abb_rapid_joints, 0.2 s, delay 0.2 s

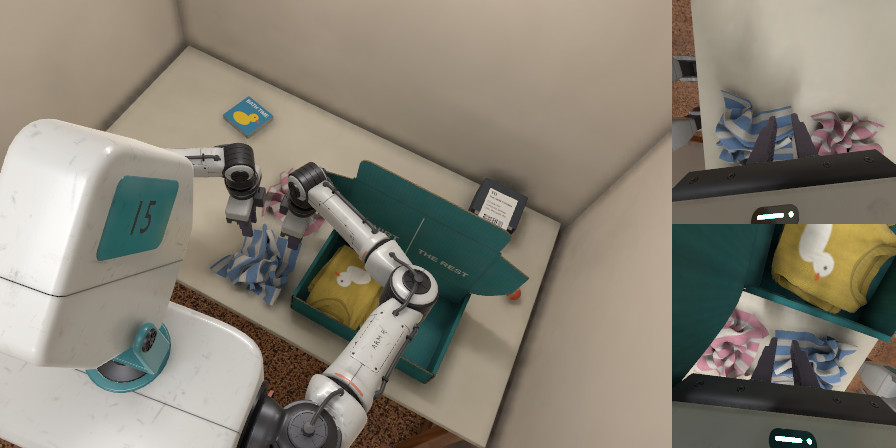R joints 75 20 -88 79 79 -82 -32, 507 -71 56, -1 5 -100, -100 -2 1, 26. L joints 74 16 -89 78 77 -81 -18, 500 44 53, 0 -5 -100, 99 17 -1, 27. Torso joints 405. Base. Camera -27 -229 1179, 47 6 -88, 32 -94 11
T_ROB_R: MoveAbsJ [74.8,20.2,-88.2,78.5,78.5,-81.5,-32.3], vmax, fine, tool0;
T_ROB_R: g_MoveTo 25.5;
T_ROB_L: MoveAbsJ [74.5,16.4,-88.6,77.9,77.2,-81.5,-18.4], vmax, fine, tool0;
T_ROB_L: g_MoveTo 27.4;
Set_torso [404.6];
Set_base [0.0,0.0,0.0];

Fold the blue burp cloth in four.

T_ROB_R: MoveAbsJ [74.0,19.3,-90.3,76.3,78.6,-78.9,-37.0], vmax, fine, tool0;
T_ROB_L: MoveAbsJ [72.8,15.9,-89.3,77.0,75.6,-79.5,-17.3], vmax, fine, tool0;
Set_base [0.0,0.1,0.0];
